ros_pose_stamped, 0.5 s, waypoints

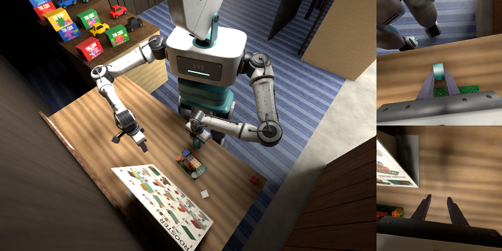R 448 -220 83, 0 0 -100, -46 -89 0, 51. L 311 50 19, 0 0 -100, 40 92 0, 30. Base. Camera 749 195 938, -50 -22 -84, -34 94 -4
right_pose: {position: {x: 0.4479, y: -0.2200, z: 0.0831}, orientation: {x: -0.972, y: 0.236, z: -0.001, w: 0.000}}
right_gripper: {position: 0.0514}
left_pose: {position: {x: 0.3106, y: 0.0504, z: 0.0194}, orientation: {x: -0.202, y: -0.979, z: -0.001, w: 0.001}}
left_gripper: {position: 0.0304}
base: {forward: 0.0000, left: 0.0000, turn_left: 0.000}

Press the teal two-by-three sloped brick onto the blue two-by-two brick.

right_pose: {position: {x: 0.4479, y: -0.2201, z: 0.0831}, orientation: {x: -0.972, y: 0.236, z: -0.001, w: 0.000}}
left_pose: {position: {x: 0.3185, y: 0.0481, z: 0.0760}, orientation: {x: -0.026, y: -1.000, z: 0.000, w: -0.001}}
left_gripper: {position: 0.0209}
